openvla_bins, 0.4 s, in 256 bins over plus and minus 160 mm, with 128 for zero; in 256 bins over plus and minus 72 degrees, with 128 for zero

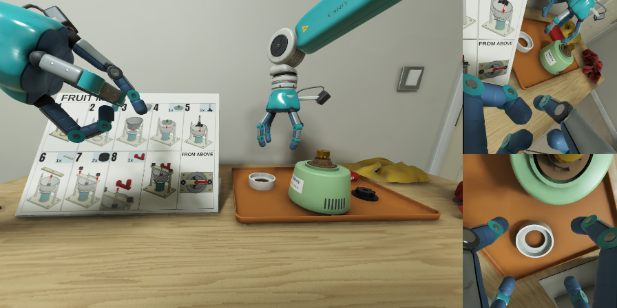R 128 -33 409, 0 97 24, -94 8 -33, 86, tips 0 -50 123, 50 0 123, 0 50 123, -50 0 123. L -126 -62 206, 73 34 60, 40 -92 4, 6, tips 0 0 123, 19 0 91, 0 -19 91, -19 0 91. Base. Camera 206, 0 -97 -24

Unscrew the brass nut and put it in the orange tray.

175 131 89 128 149 133 175 128 128 128 128 128 128 128 128 128 128 128 128 128 128 128 128 128 128 11 128 128 128 128 128 128 128 128 128 128 128 128 128 128 128
